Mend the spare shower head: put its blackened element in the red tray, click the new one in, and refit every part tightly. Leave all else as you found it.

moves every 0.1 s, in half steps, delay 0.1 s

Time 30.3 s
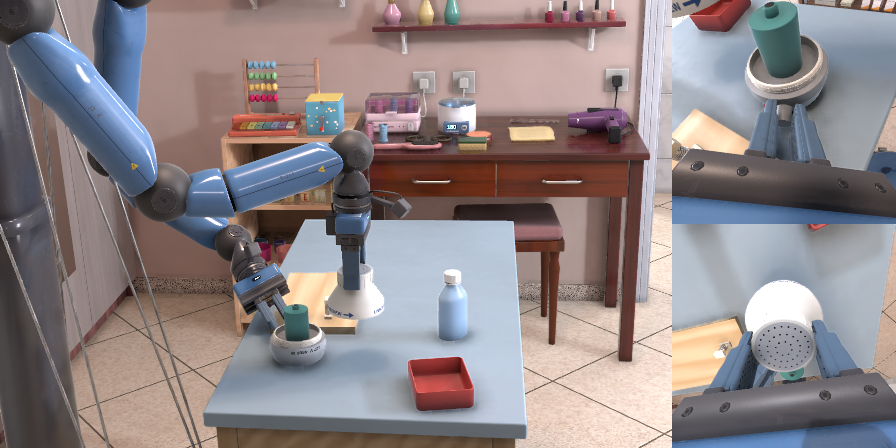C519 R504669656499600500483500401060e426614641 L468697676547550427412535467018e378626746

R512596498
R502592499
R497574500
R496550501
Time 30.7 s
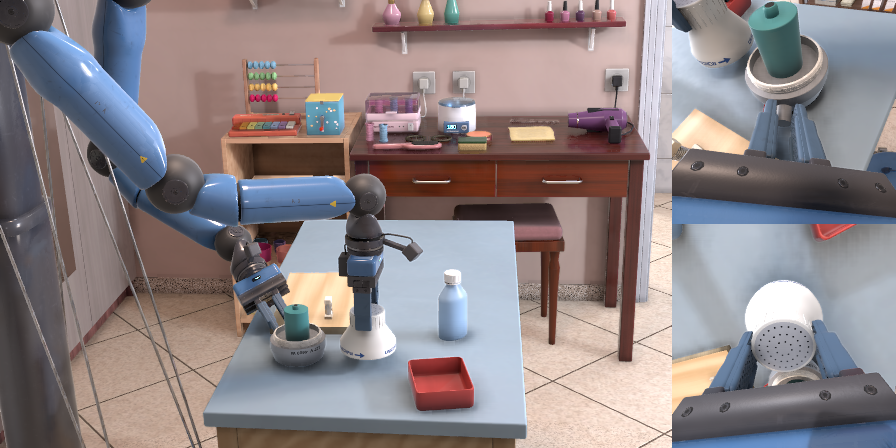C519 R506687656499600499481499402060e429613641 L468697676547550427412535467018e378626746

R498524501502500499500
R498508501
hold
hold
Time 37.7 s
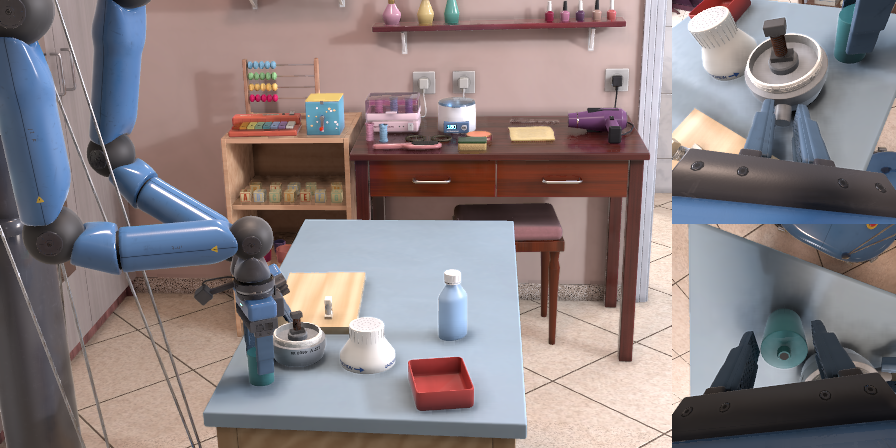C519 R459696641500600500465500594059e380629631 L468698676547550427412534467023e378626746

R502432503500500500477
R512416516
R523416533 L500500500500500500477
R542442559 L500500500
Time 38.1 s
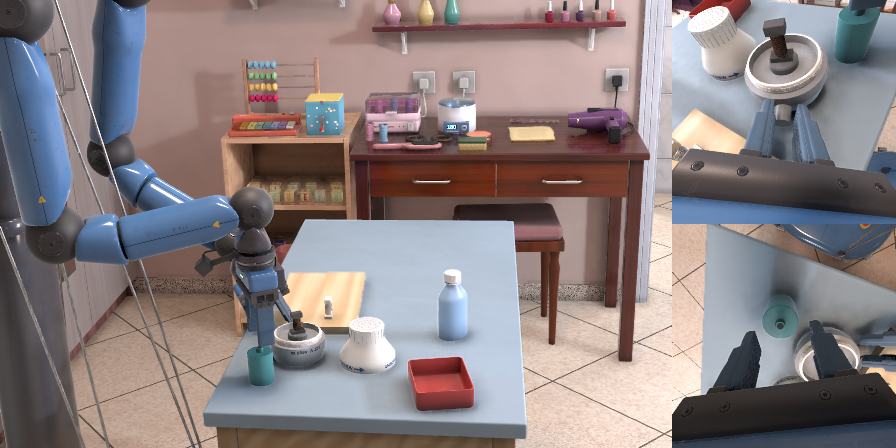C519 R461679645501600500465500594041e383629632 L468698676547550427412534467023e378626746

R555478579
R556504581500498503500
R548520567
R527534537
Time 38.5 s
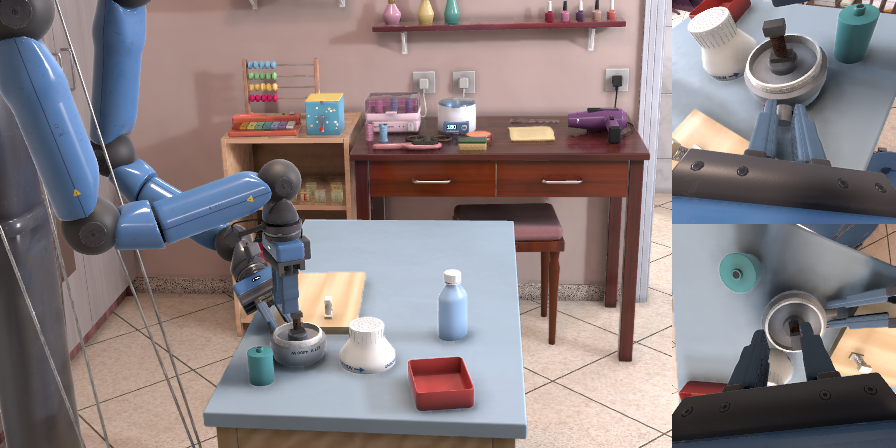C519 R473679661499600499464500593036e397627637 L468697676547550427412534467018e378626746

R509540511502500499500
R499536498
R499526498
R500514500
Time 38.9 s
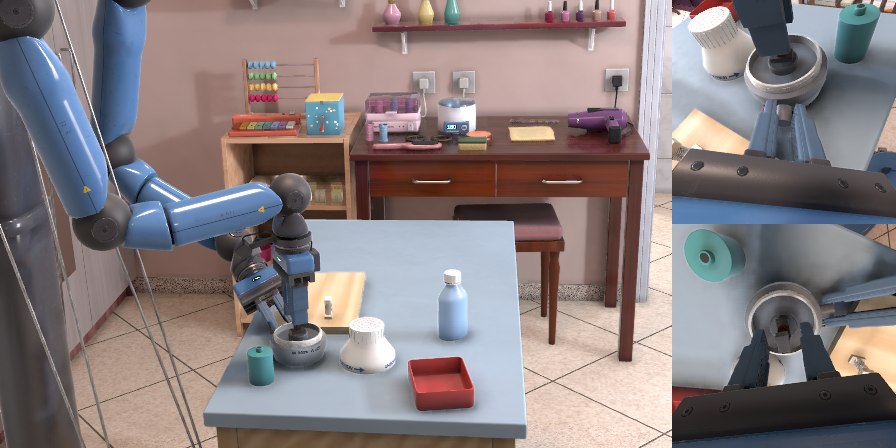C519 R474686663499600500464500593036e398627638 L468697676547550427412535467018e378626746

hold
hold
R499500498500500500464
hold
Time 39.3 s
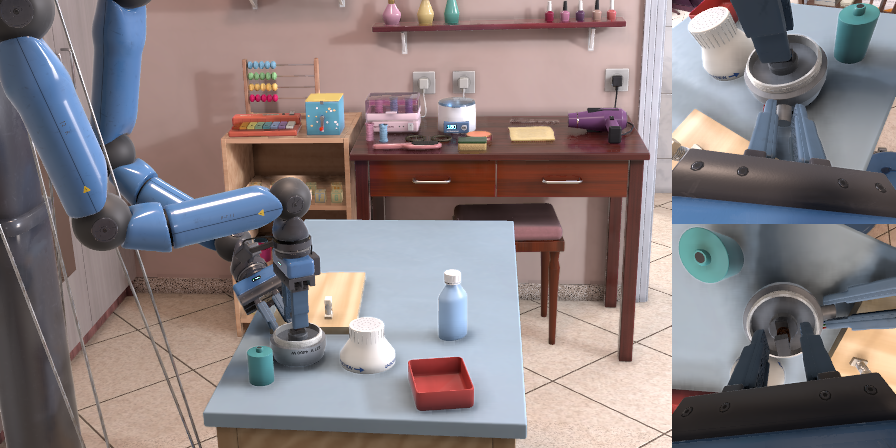C519 R474687663499600500464500593036e398627638 L468697676547550427412535467018e378626746

hold
hold
hold
hold
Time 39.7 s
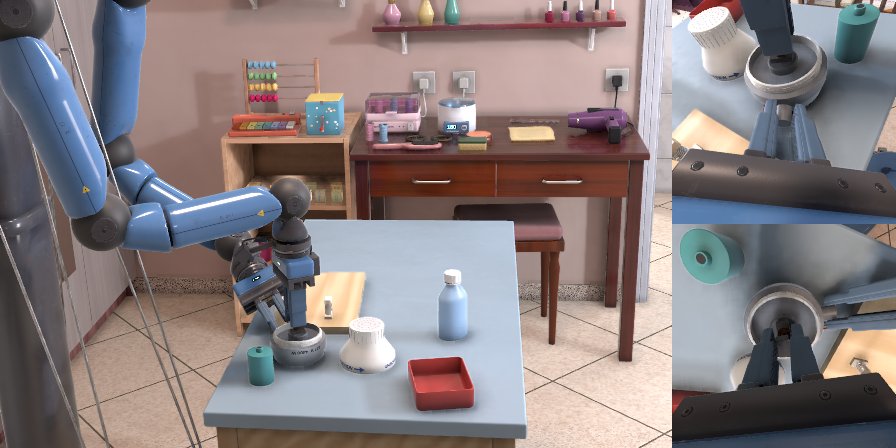C519 R474687662499600500464500593012e398627638 L468698676547550427412535467018e378626746

hold
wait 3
R501492502
R501484502
R500478500
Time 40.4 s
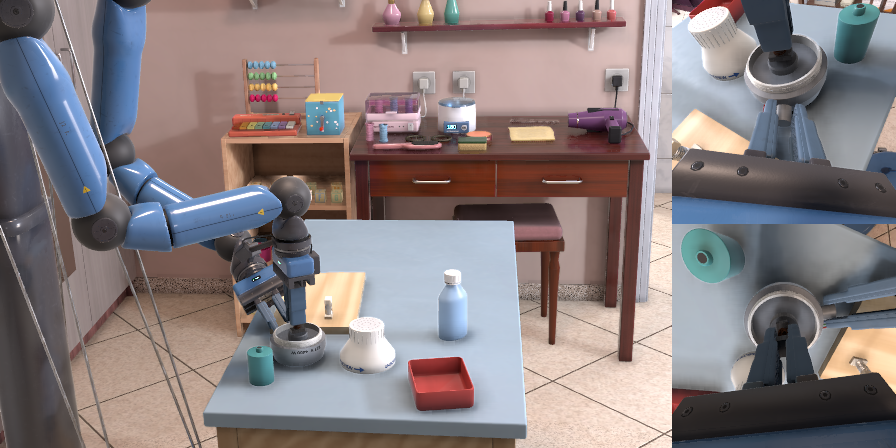C519 R474685663499600500464500593012e398627638 L468698676547550427412535467018e378626746

R500472500
R505460496500498497500
R517452489501492494500
R547458473498478488500
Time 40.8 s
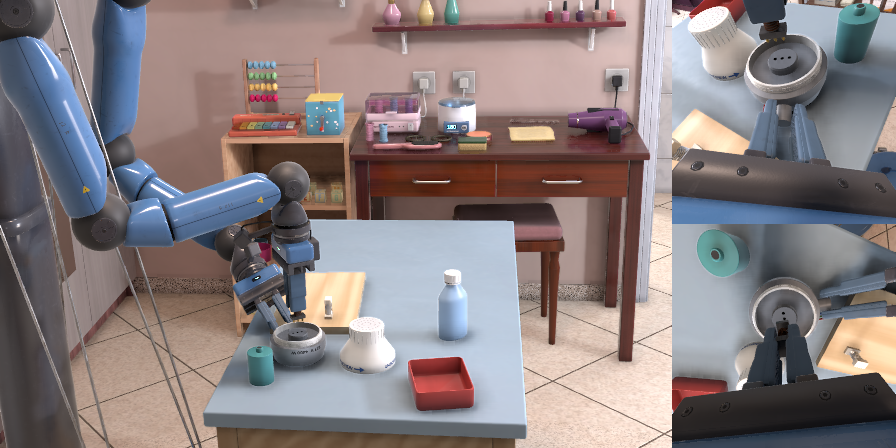C519 R475678662501600500463500593012e398627638 L468698676547550427412535467018e378626746

R579468455497462480500 L500500500500500500510
R593482444493456475500 L500500500500500500505
R598492440490454472500
R601496440489452470500
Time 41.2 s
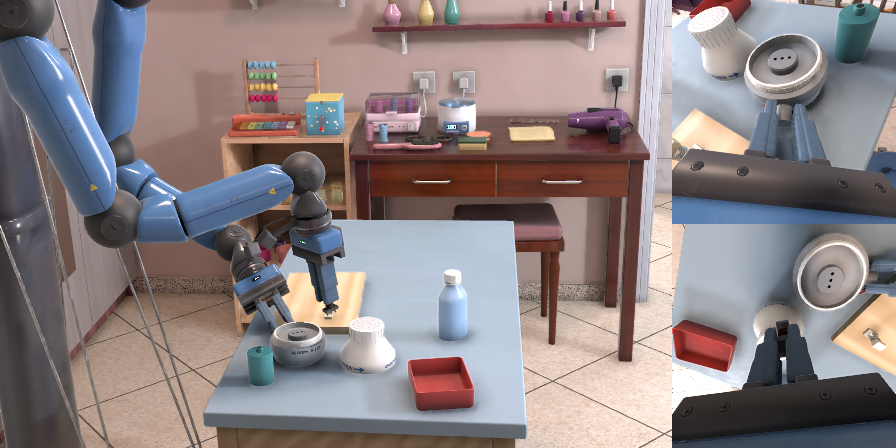C519 R492672652516599499439511579012e404625637 L468698676547550427412535467023e378626746

R601496440486452470500
R601496440482454471500
R601498440481456469500
R599500442479456471500
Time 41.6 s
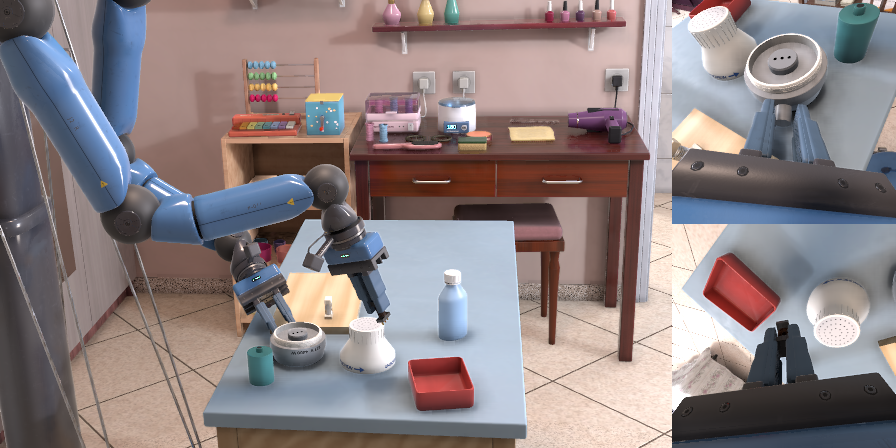C519 R514672639537593498420533550012e411623634 L468698676547550427412535467023e378626746

R598506443478458472500
R587528449477464475500
R572552458480470478500
R541560475487482487500
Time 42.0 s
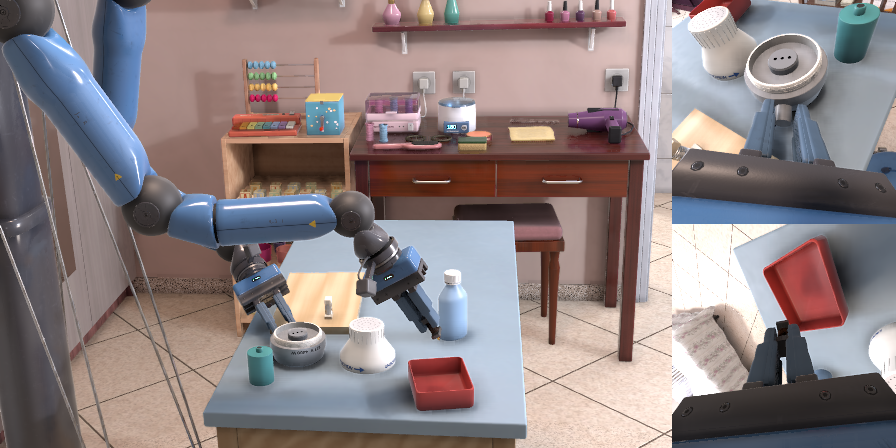C519 R534676627555584498418554519012e421618630 L468698676547550427412535467023e378626746

R514554492495494494500
R500532500
hold
R498500501
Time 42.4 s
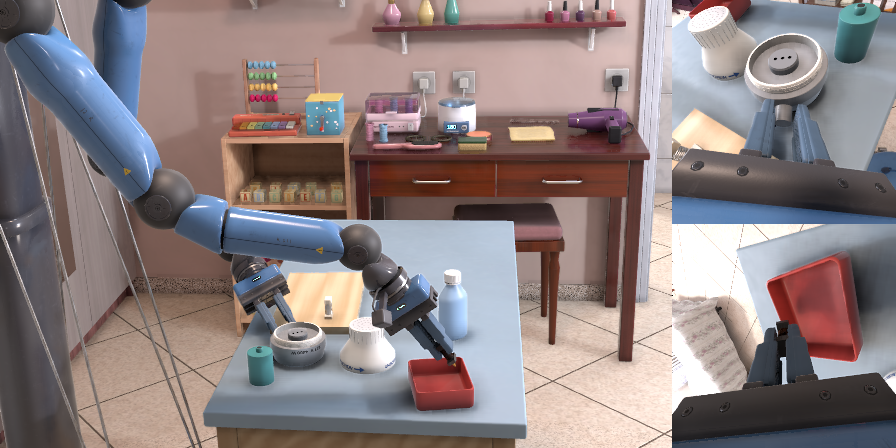C519 R538685624559581497420559512012e426615629 L468698676547550427412535467023e378626746

hold
R500504500
R500516500
R500530500
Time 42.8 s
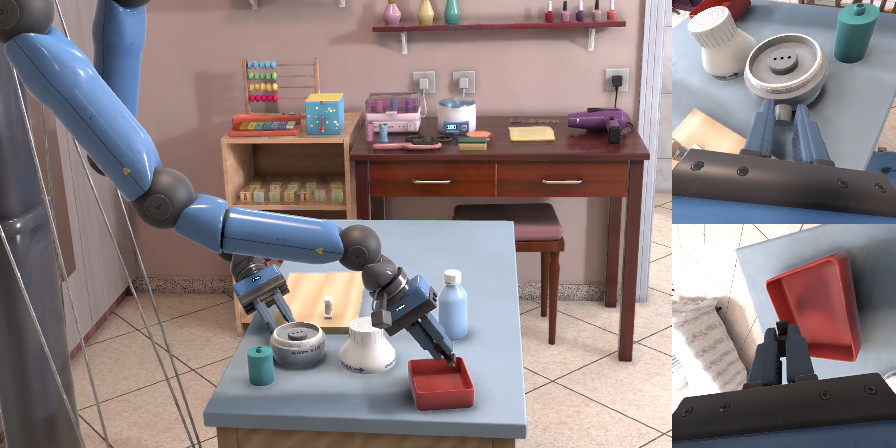C519 R538687624559581497420558512012e427615629 L468698676547550427412535467023e378626746

R498542501500498500500
R498548501
R500542500
R500528500500500500516
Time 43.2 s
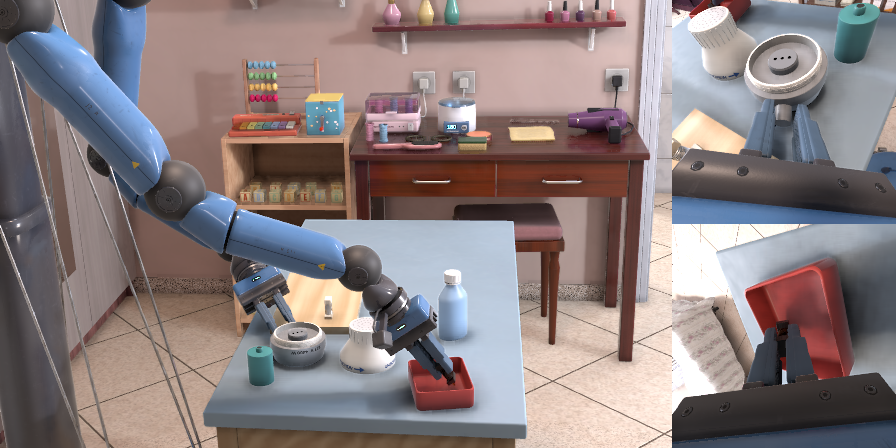C519 R538696625559581498420559512012e433610629 L468698676547550427412535467023e378626746

R500514500
hold
hold
hold
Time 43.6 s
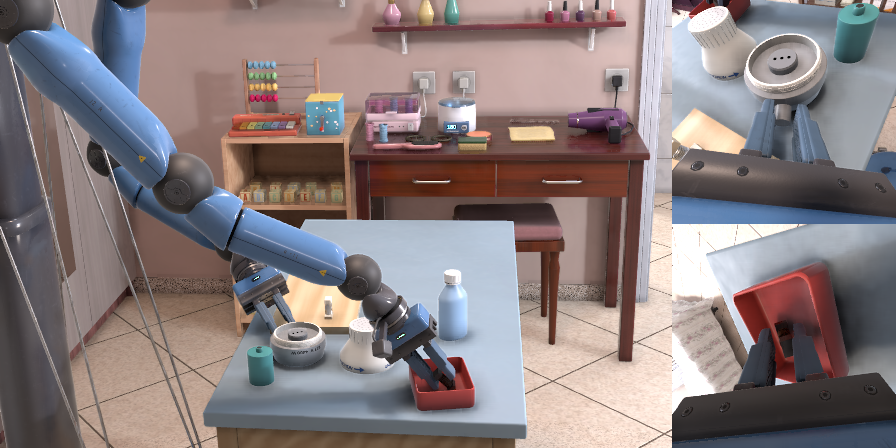C519 R538698625559581498420559512028e435609629 L468698676547550427412535467023e378626746

hold
hold
hold
R498478504
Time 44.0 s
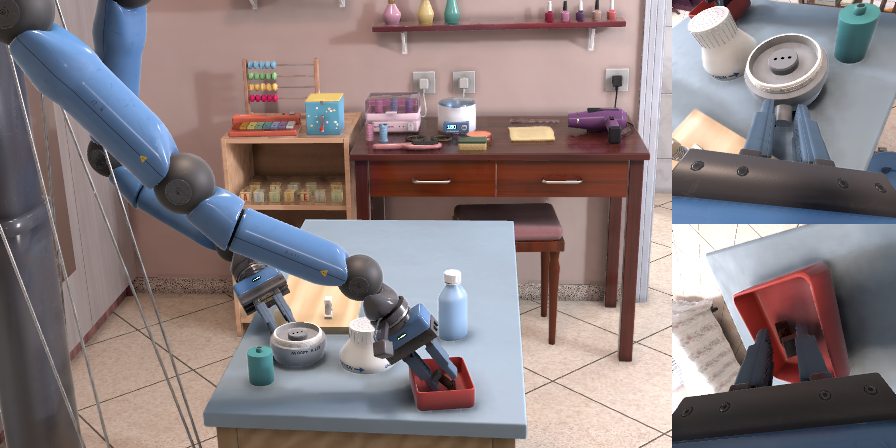C519 R538698624559581498420558512028e435609629 L468698676547550427412535467023e378626746

R495454509
R490430513
R486412518501500502512
R476414537502500503500
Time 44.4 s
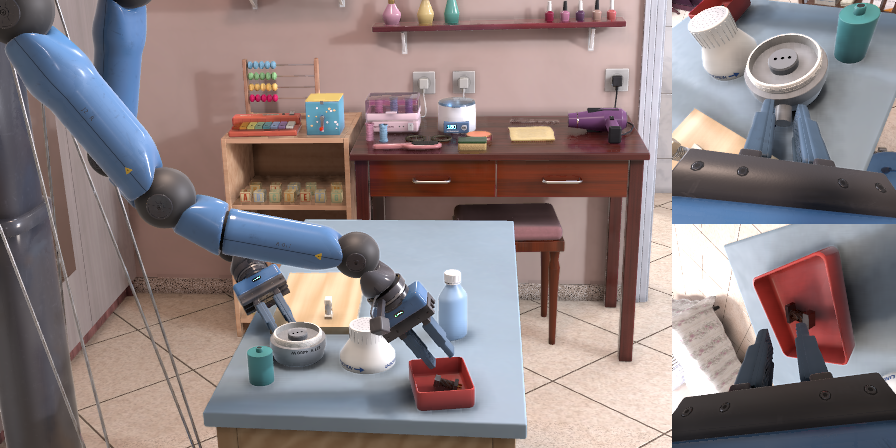C519 R536684627558581498419558512028e424617630 L468698676547550427412535467023e378626746

R462430558504498505500
R453456576506496508500
R446480586509496511500
R442496592509496511500
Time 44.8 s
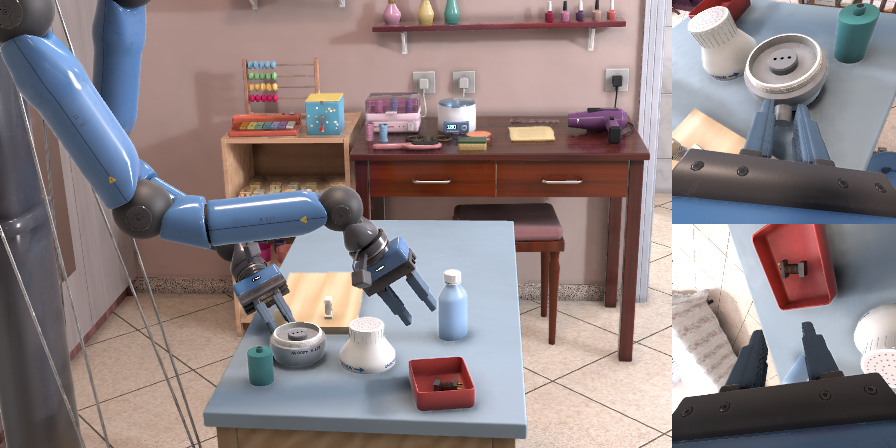C519 R528673640555584502417554512040e417620633 L468698676547550427412535467023e378626746

R441502593509496511500
R438504593507496515500
R437506591506496518500
R438508590505496522500
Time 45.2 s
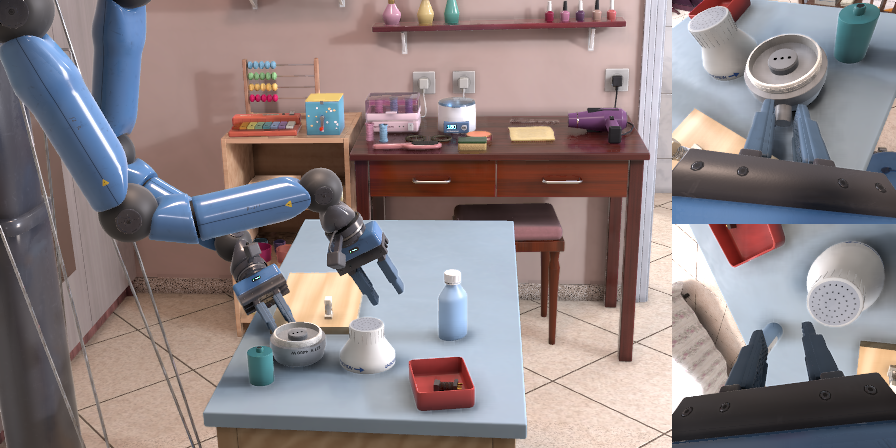C519 R513673663545589509411543513040e409623639 L468698676547550427412535467023e378626746

R438510590500498526500
R437512588495498532500
R434512588493498536500
R435514585490498539500
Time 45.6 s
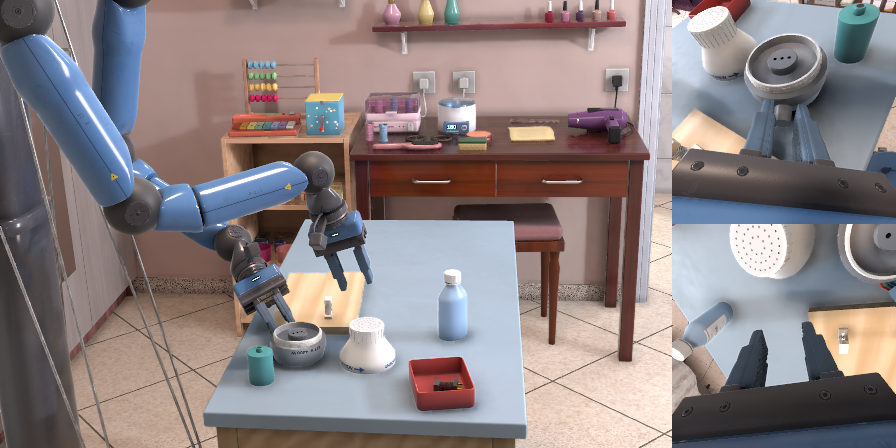C519 R500676680526596507404526511040e410622644 L468698676547550427412535467023e378626746

R437516581488498540500
R452522561491498530500
R470528536496500518500
R486520514499500508500
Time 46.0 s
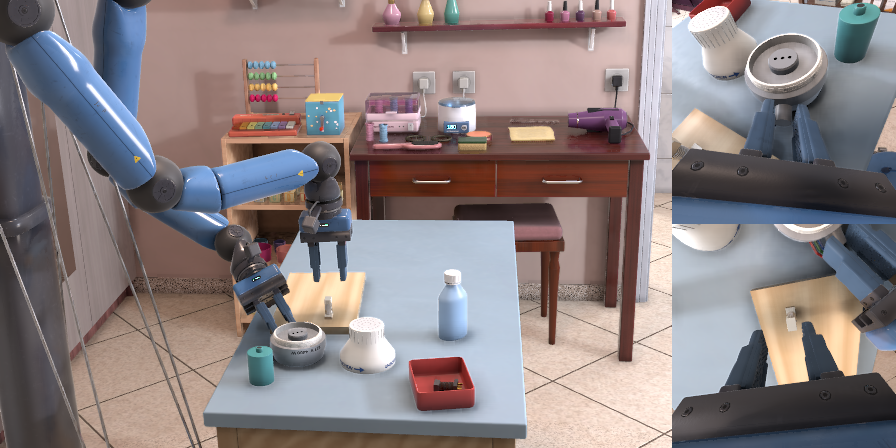C519 R488680696502600500400502509040e418616654 L468698676547550427412535467023e378626746

R495506504
R500500500
hold
hold
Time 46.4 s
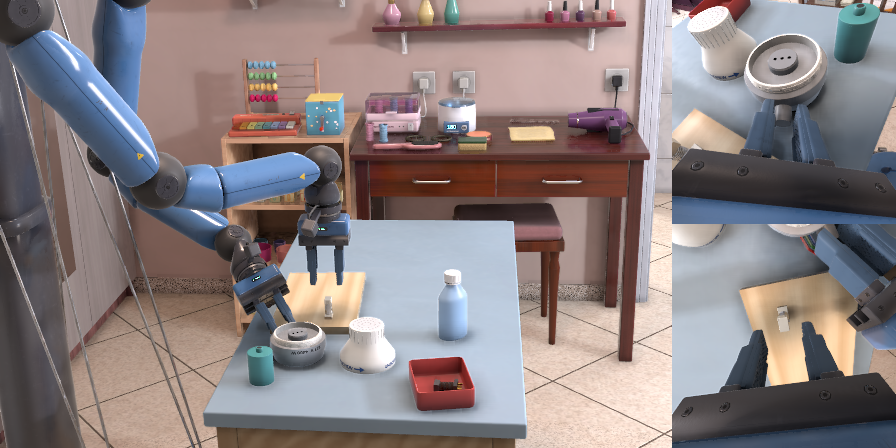C519 R487682697500600500400500509040e419615656 L468698676547550427412535467023e378626746

hold
hold
R500500500
hold
R500500500
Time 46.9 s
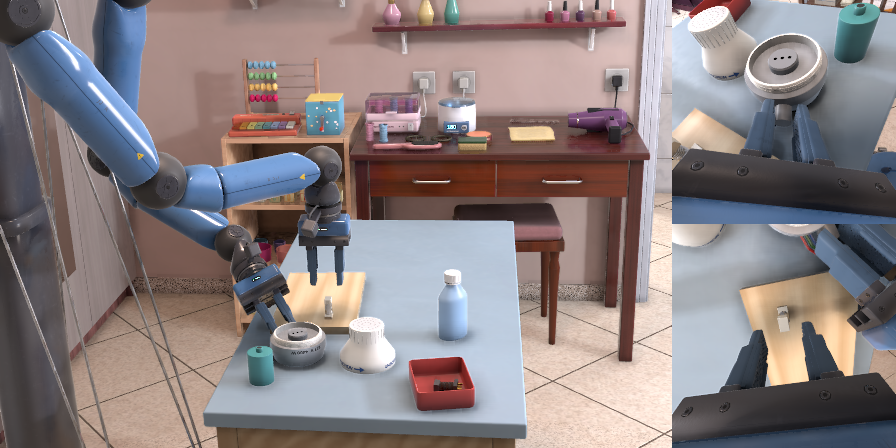C519 R487682697500600500400500509040e419615656 L468698676547550427412535467023e378626746

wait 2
R500514500
R500530500
R500542500
R500546500500498500500
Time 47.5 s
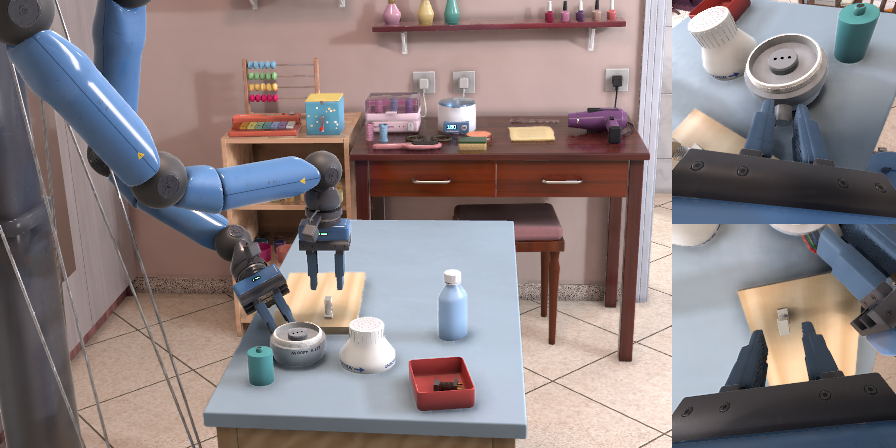C519 R487685697500600500400500509040e420615656 L468698676547550427412535467023e378626746

R500542500
R500534500
R500518500
hold
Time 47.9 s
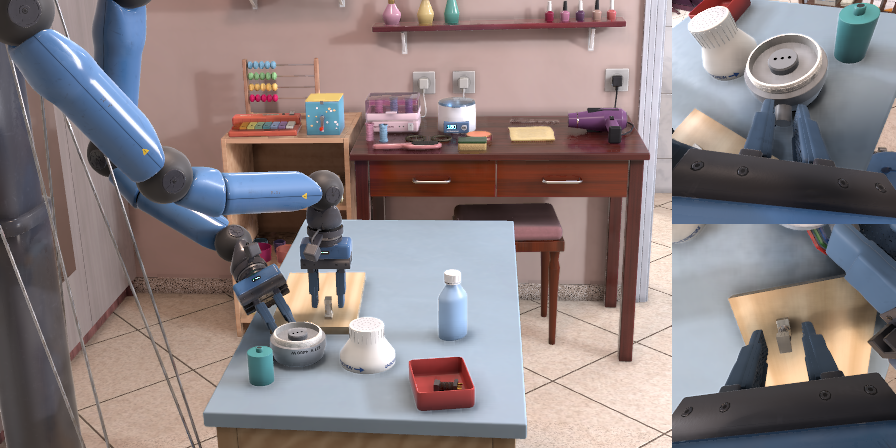C519 R488695697500600500400500508040e422613657 L468698676547550427412535467023e378626746

hold
R497500500500500500460
hold
R500500500
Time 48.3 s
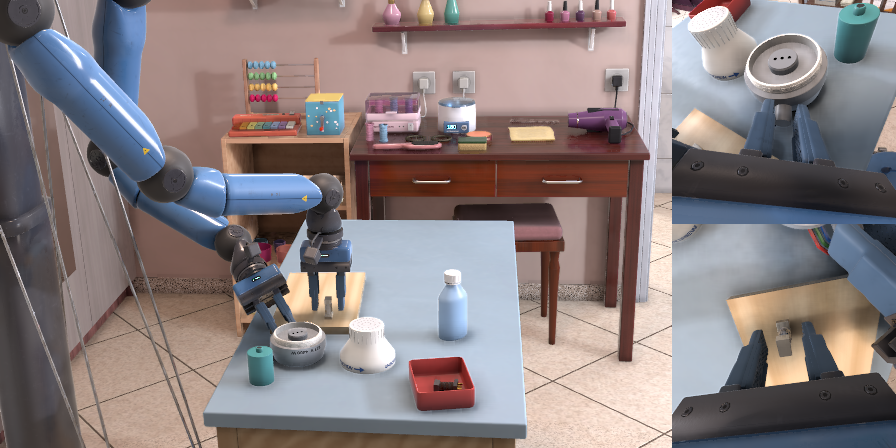C519 R487695697500600500400500508040e422613657 L468698676547550427412535467023e378626746

hold
hold
hold
hold
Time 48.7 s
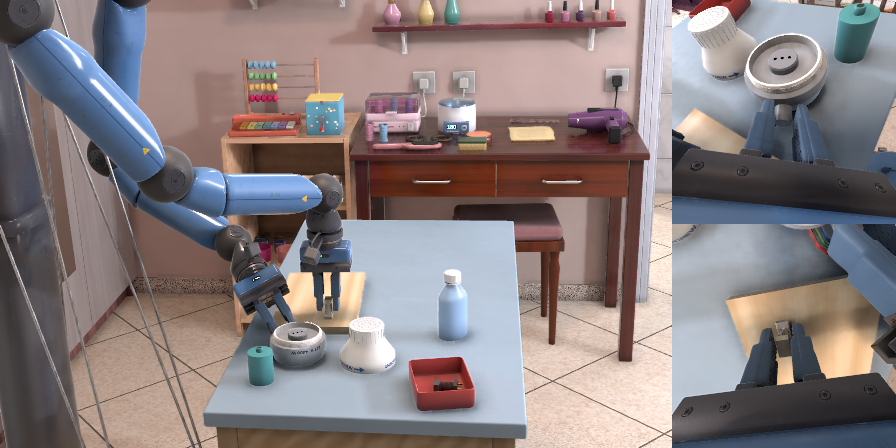C519 R487696697500600500400500508012e422613657 L468698676547550427412535467023e378626746

hold
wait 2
R500478500
R499454498500502500500
R496430488500510500500
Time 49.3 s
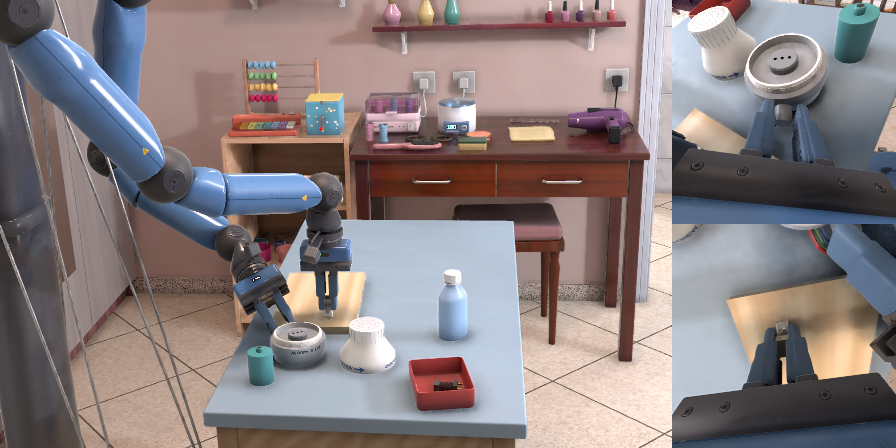C519 R488692697500600500400500508012e420614656 L468698676547550427412535467023e378626746

R490416475500524500500
R479428448498548501500
R470450424498570501500
R465474411500584500500
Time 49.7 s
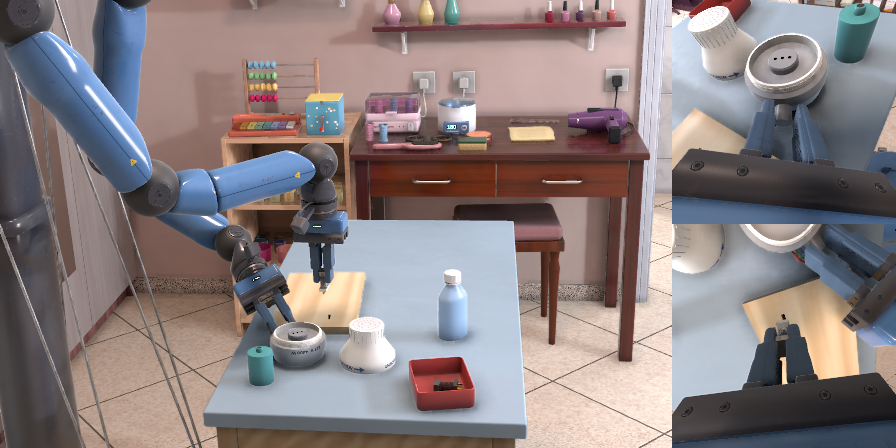C519 R485678691500600500404500528012e415619652 L468698676547550427412535467023e378626746

R463492405500590500500
R463512405500590503500
R466526415500580503500
R478536443498554501500
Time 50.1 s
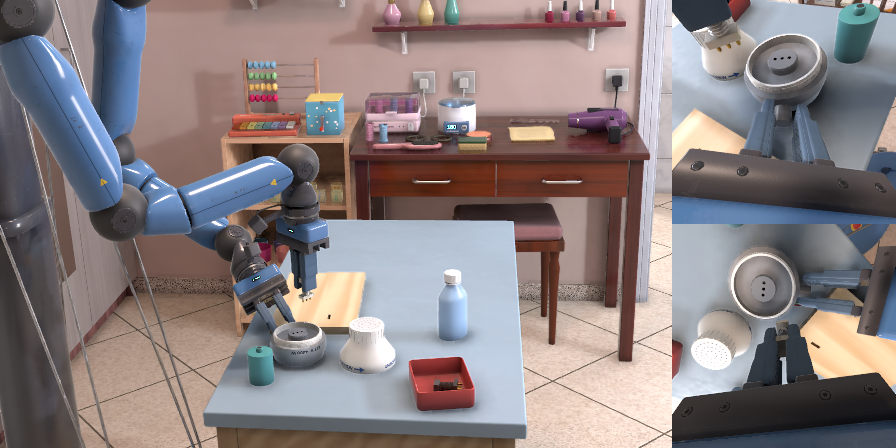C519 R476676668500600501448499585012e401626639 L468698676547550427412535467023e378626746

R489540473497526500500
R497526492
R500508500
hold
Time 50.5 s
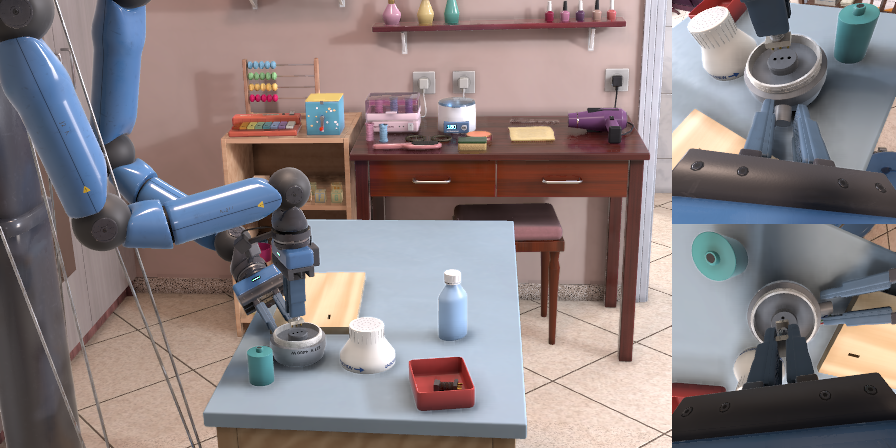C519 R474682662500600500464500593012e398627638 L468698676547550427412535467023e378626746

hold
hold
hold
hold
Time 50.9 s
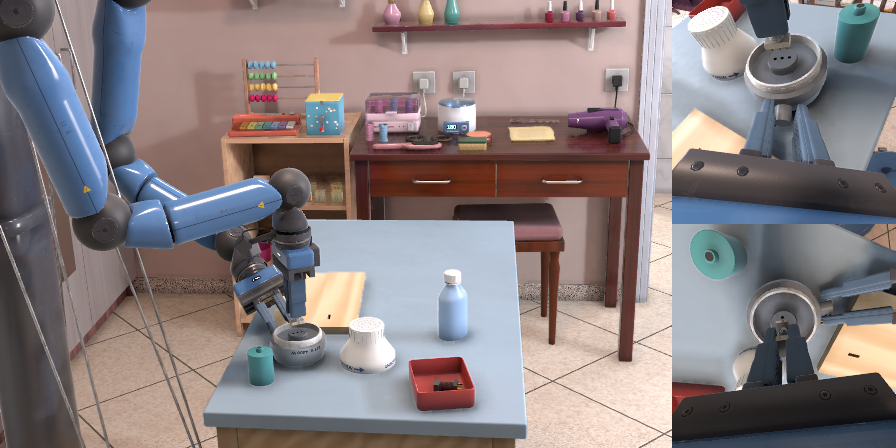C519 R474682663500600500464500593012e398627638 L468698676547550427412535467023e378626746

R499498498
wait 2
R500500500
hold
R500504500
R501508502
R501512502500498500500
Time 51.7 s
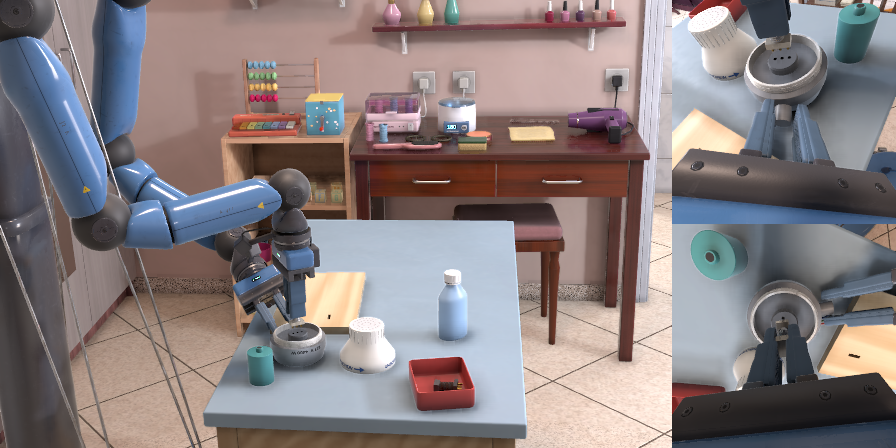C519 R474683662500600500464500593012e398627638 L468698676547550427412535467023e378626746

R500512500
R500512500
R500510500
R500508500
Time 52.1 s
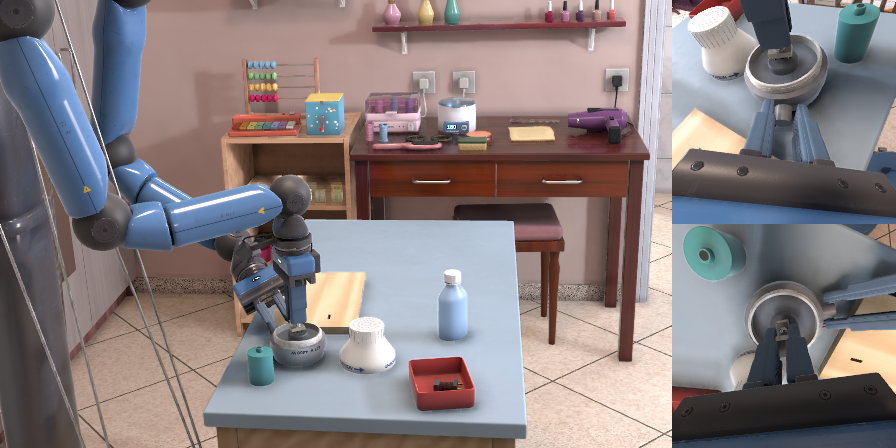C519 R474686663500600500463500593012e398627638 L468698676547550427412535467023e378626746

R498508501
R498508501
R500504500
hold
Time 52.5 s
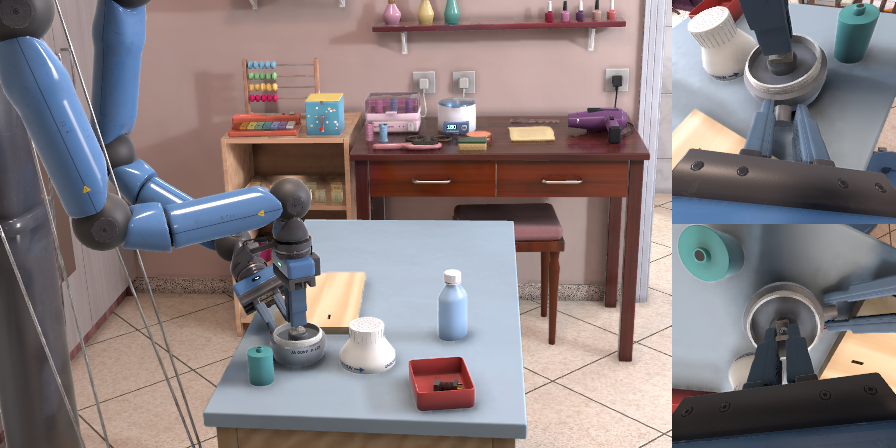C519 R474687663500600500463500593012e398627638 L468698676547550427412535467023e378626746

R500502500500500500500
hold
R500508500
R500514500
R500522500
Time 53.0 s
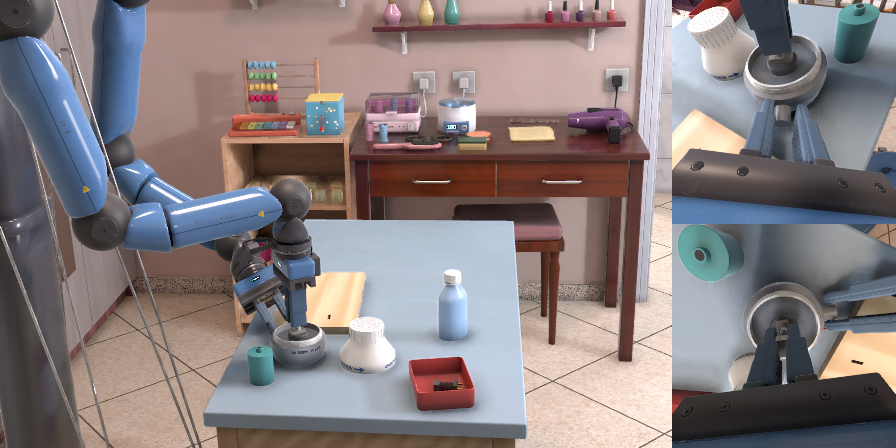C519 R474687663500600500463500593012e398627638 L468697676547550427412535467023e378626746

R500530500
R500534500
hold
R499528498
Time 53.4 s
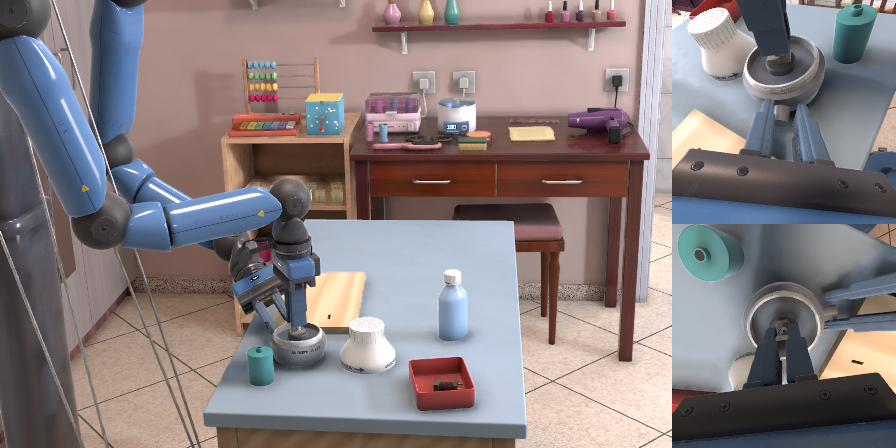C519 R474687663500600500463500593012e399626638 L467697676547550427412535467023e378626746

R499516498
R500508500
R500500500
R500496500
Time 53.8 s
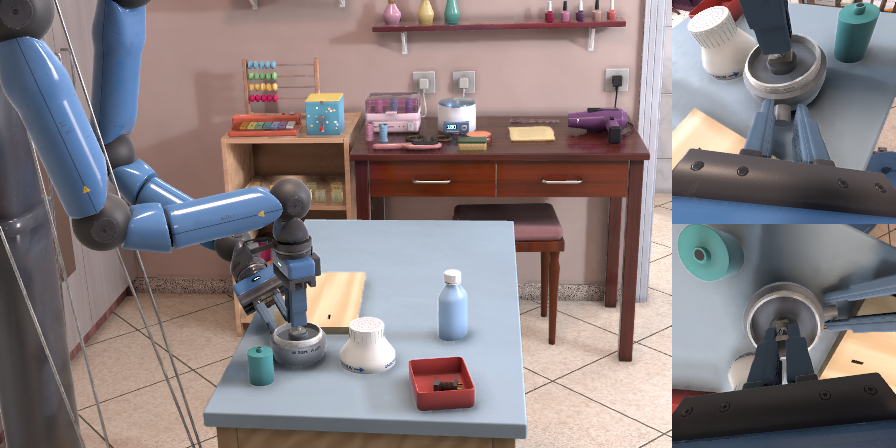C519 R474687663500600500463500593012e398627638 L468698676547550427412535467023e378626746

hold
hold
hold
hold
